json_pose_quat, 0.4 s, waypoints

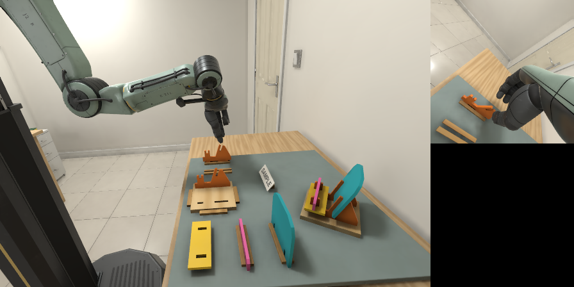R 567 -22 967, 19 -5 -98, 24 97 -1, 30, tips 20 31 149, 31 81 150, 8 81 150, -13 48 79. Camera 381 -684 1241, 22 89 -41, 96 -27 -6
{"arm": {"position": [0.567, -0.022, 0.967], "rotation": [0.098, 0.121, 0.988, -0.015], "gripper": 0.030, "thumb": [0.020, 0.031, 0.149], "index": [0.031, 0.081, 0.150], "middle": [0.008, 0.081, 0.150], "ring": [-0.013, 0.048, 0.079]}}

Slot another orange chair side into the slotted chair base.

{"arm": {"position": [0.569, -0.019, 0.956], "rotation": [0.101, 0.122, 0.987, -0.012], "gripper": 0.031}}
